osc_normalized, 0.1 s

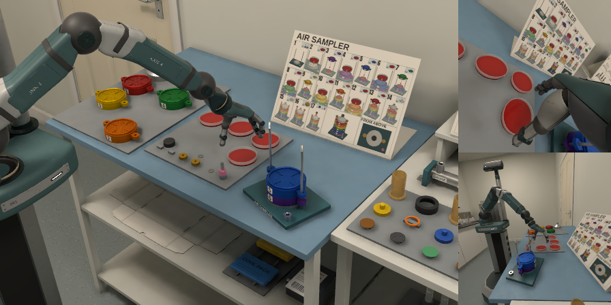R 368 598 80, 0 -1 -100, 48 88 -1, 96, tips 15 -11 123, 21 105 124, 4 106 126. Base. Camera 1337 -625 1085, -53 64 -56, 79 61 -6

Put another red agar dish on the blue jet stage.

[-0.001, 0.000, -0.030, 0.005, 0.002, -0.006, -1.00, 0.000, 0.000, 0.000, 0.000, 0.000, 0.000, 0.000, 0.000, 0.000, 0.000, 0.000, 0.000]
